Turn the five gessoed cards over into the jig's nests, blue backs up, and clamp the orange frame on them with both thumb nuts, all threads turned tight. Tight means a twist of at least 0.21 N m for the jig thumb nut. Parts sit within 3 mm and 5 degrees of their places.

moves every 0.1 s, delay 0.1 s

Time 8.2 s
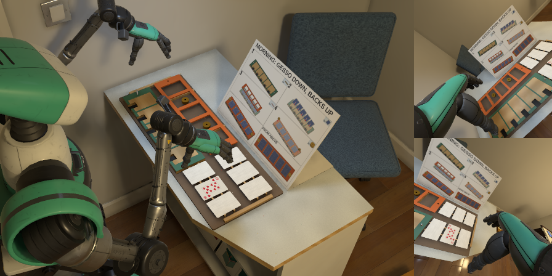C548 R503770473500600499594500534096t515488623i521606624m504606625r487607622l472604602e466781405 L459758564499600499406499466096t515512623i521394624m504394625r487393622l472396602e378767544

hold
Lm500502500
Li498500500m500519499r500511501l500502501
Li496500500m500544485r500542494l502524507
Li495500500m502554462r502563467l506554496
Lm502539457r503549448l507560468
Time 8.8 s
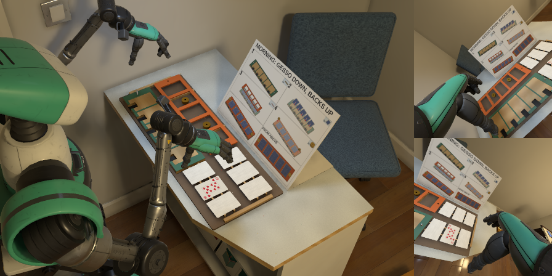C548 R503770473500600499594500534096t515488623i521606624m504606625r487607622l472604602e466781405 L459758564499600499406499466085t515512623i518395624m504430616r487425619l473413608e378767544

Li498500500m502516471r502521458l505536455
Ll501510466
Lm500501494l500499485
Lm500500495r500500498l500499496
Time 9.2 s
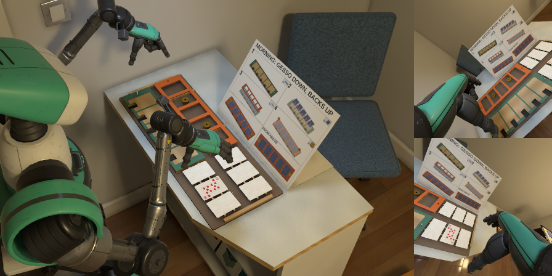C548 R503770473500600499594500534096t515488623i521606624m504606625r487607622l472604602e466781405 L459758564499600499406499466071t515512623i515395624m506457579r490461570l479462564e378767544

Rt507504501i500503499m500501500 Lr500500498l500499497
Rt537527501i501509496m500509499r500504499 Lr500500498
Rt557557487i503525486m500522495r499513495l497504497 Lr500500498
Rt548581466i505530479m500538483r497528485l494509493 Ll501500500
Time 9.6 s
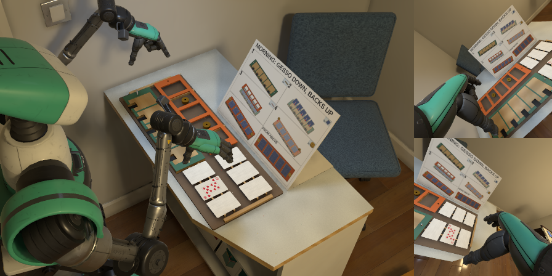C548 R503770473500600499594500534093t541503625i522611622m504613625r487609621l472605602e466781405 L459758564499600499406499466072t515512623i515394624m506456574r490461568l478461560e378767544

Rt508585454i504527478m500534480r496530480l490516486 Lr500499499
Rt485558465i503515485m501520484r496520485l491516485 Lr500499499
Rt480528484i501505495m501508492r498509492l495507493
Rt488509496i499499501m500501499l498502497
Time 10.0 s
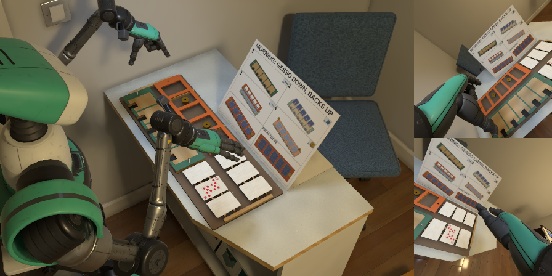C548 R503770473500600499594500534036t570593580i526639602m504650605r483641602l463618592e466781405 L459758564499600499406499466072t515512623i515394624m506456574r490460567l479461560e378767544

Rt495494505i493476518m499479515r500489509l499498501
Rt492479511i491442526m499425519r503445521l502477513
Rt484465510i493423518m501400483r506408496l510438506
Rt472457500i498442504m503424454r507417456l515426475
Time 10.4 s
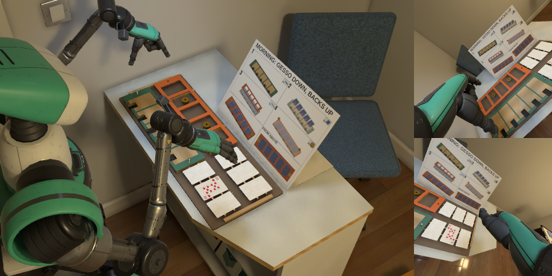C548 R503770473500600499594500534000t553587586i518595627m503597625r485604620l463602602e466781405 L459758564499600499406499466072t515512623i515394624m506456574r490460566l479461560e378767544

Rt473464496i500473497m502470456r504458449l511452455
Rt483479494l507485468
Ri500496499l503499489
Rt496497496i501496499m500500498r500500497l501500495
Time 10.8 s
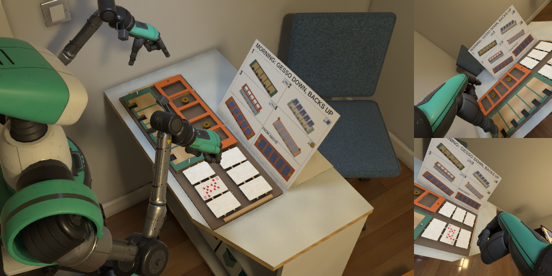C548 R503770473500600499594500534000t525546584i517552626m506544575r490540568l477538564e466781405 L459758564499600499406499466072t515512623i515394624m506456574r490460566l479461560e378767544

Ri500497499l500501496 B500499505
B501497519
Rt499500499i500499500 B503494537
B505492553
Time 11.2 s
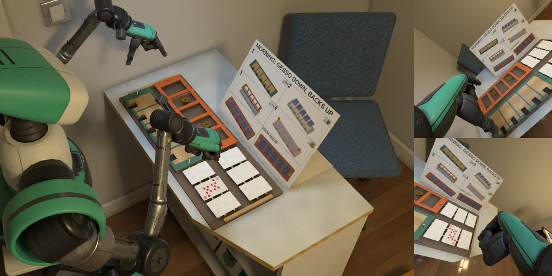C548 R503770476500600499593500537000t522544581i517548625m506544574r490540566l477539560e467781406 L455758565499600499407499463072t515512623i515394624m506456574r490460566l479461560e376767543

B506491564
B506490569
B506490568
B505491560
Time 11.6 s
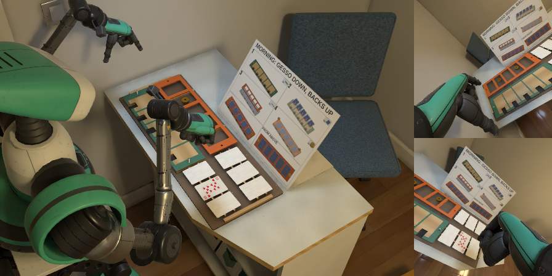C548 R497771490500600499585501553000t521544580i517547624m506544574r490540566l477539559e474781414 L435758570500600499415499447072t515512623i515394624m506456574r490460566l479461560e362767535

B504493546
L500500500 B502495528
hold
hold
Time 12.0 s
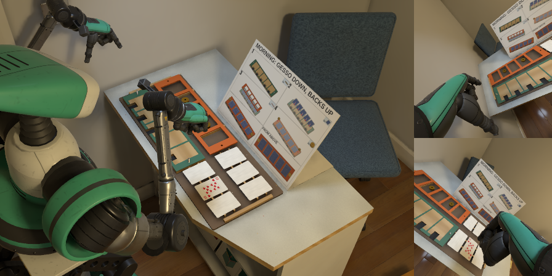C548 R493770498500600499579501562000t521544580i517547624m506544574r490540566l477539559e479781422 L422757570500600499421499438072t515512623i515394624m506456574r490460566l479461560e351767526

hold
hold
L503500500
L508502499501498500500
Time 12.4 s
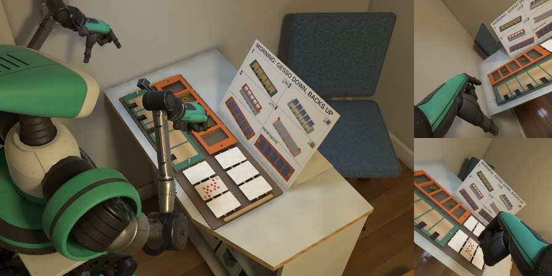C548 R493771498500600499578500562000t521544580i517547624m506544574r490540566l477539559e479781422 L422758570500600499422499438072t515512623i515394624m506456574r490460566l479461560e351767526

L514504499502497500500
L520506499503496499500
L525508498503496499500
L530510495504495498500
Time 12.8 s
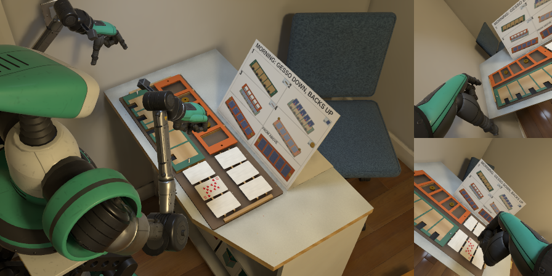C548 R493771498500600499578500562000t521544580i517547624m506544574r490540566l477539559e479781422 L428760570500600502424501434072t515512623i515394624m506456574r490460566l479461560e352766527

L534511493506495497500e506498505
L538512490507495496500e505497506
L541514487507496494500e506496506
L543515482507497493500e507496506
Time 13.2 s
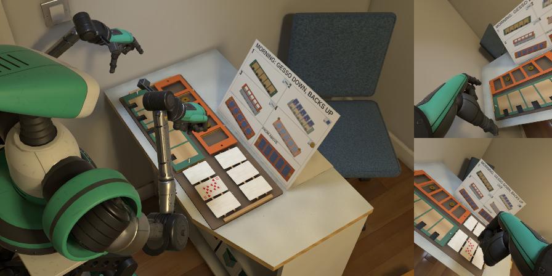C548 R493771498500600499578500562000t521544580i517547624m506544574r490540566l477539559e479781422 L440764568502600508429507430072t515512623i515394624m506456574r490460566l479461560e354765530

L543516477508499492500e506496506
L542517472508501490500e505496506
L540519467507503489500e504496505
L537520462505504488500e504495505
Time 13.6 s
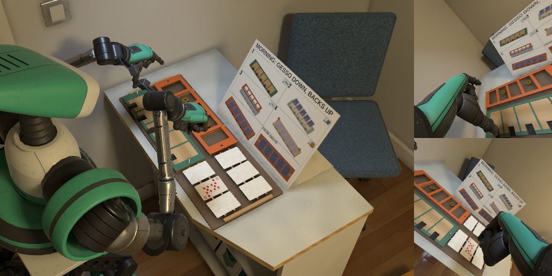C548 R493771498500600499578501562000t521544580i517547624m506544574r490540566l477539559e479781422 L460771559514597520432524431072t515512623i515394624m506456574r490460566l479461560e357763532

L533520458504506487500e503494505
L528521453502508488500e502495505
L523521451500510488500e501494505
L517520450499511489500e500493505
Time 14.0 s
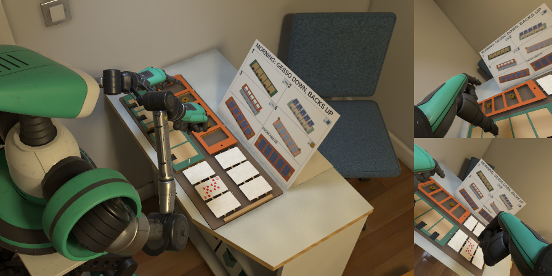C548 R493771498500600499578501562000t521544580i517547624m506544574r490540566l477539559e479781422 L473779542530592524431538438072t515512623i515394624m506456574r490460566l479461560e359762534

L512520450497511490500e499494504
L506518452496511492500e499494504
L502517455495511493500e499494503
L499515460495510494500e498495503
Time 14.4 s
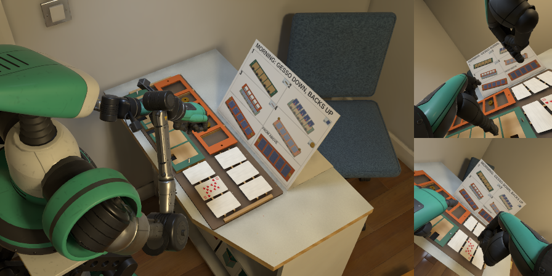C548 R493770498500600499578500562000t521544580i517547624m506544574r490540566l477539559e479780422 L478785524544588517429545446072t515512623i515394624m506456574r490460566l479461560e360759536

L498513466495509496500e499496502
L497510472495507497500e499497502
L497507479496505498500e499497502
L497504486497504499500e499498501
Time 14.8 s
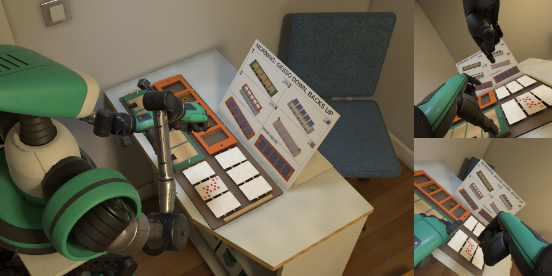C548 R493771498500600499578500562000t521544580i517547624m506544574r490540566l477539559e479781422 L478791508551586504426547453072t515512623i515394624m506457574r490460566l479461560e359758537

Le499498501
L499501498
hold
hold
hold
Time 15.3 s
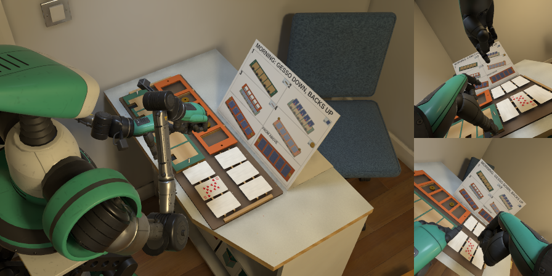C548 R493771498500600499578501562000t521544580i517547624m506544574r490540566l477539559e479781422 L477792506552586501424547454072t515512623i515394624m506457574r490460566l479461560e359758537

R501501500502499501500 L501502499t500497501i500503501
R502504500505498502500e504504488 L501506497t500492502i500508502
R505513501509497504500e507507475 L501510494t500489501i500511501
R509523503512496506500e509510463 L501513492500500499500t500488500i500513500
R514537505516495508500e509512449 L501517489t500490500i500511500
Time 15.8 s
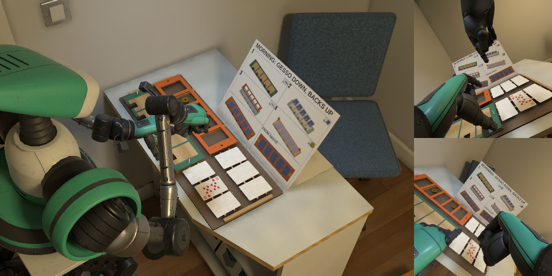C548 R493773499497600506577498564000t521544580i517547624m506544574r490540566l477539559e480782417 L478794505552586501424547454059t515504625i515403626m506457574r490460566l479461560e360759536

R518549507518494509500e502514443 L501521488t500490500i500512500
R521558509520493509500e491514444 L503523489t500488500i500506500
R522561510520493509500 L504525492t500496500i500505500
R521561510520494509500 L505525495500499500500t500497500i500503500
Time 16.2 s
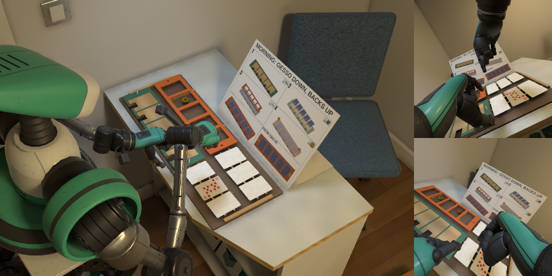C548 R499790502485595527572492569000t521544580i517547624m506544574r490540566l477539559e481787398 L478802500552585502425547454038t515491625i515417625m506456574r490460566l479461560e361764533

R519556509519494508500 L506522498t500501500i500501500
R515547506516495507500 L505518500t500490499i500510499m500500499r500500498l500500499
R511537503514496506500 L504514502t500499500i500501500m501500500r500500499l500501500
R506525501510498504500 L503510501t500494499i500506499m501500500l500500499
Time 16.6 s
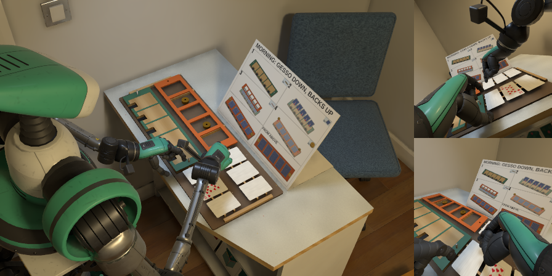C548 R506812507471584547567483572000t521544580i517547624m506544574r490540566l477539559e478788387 L481811499552585502425547453032t515486625i515422625m506456574r490460566l479461559e363769529

R504516500507499502500 L503507502t500502500i500496500m500500501r500500501l500500501
hold
hold
hold
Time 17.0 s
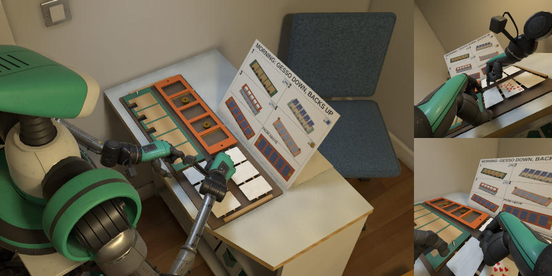C548 R508819507467577554566478572000t521544580i517547624m506544574r490540566l477539559e479788384 L482814500552585502425547453030t515484624i515422625m506457574r490460566l479461560e363771529

hold
hold
R501504499501500501500 Lt500494500i500504500
R502508499 L501500500
R502511498 L505503500i500505500e506501501
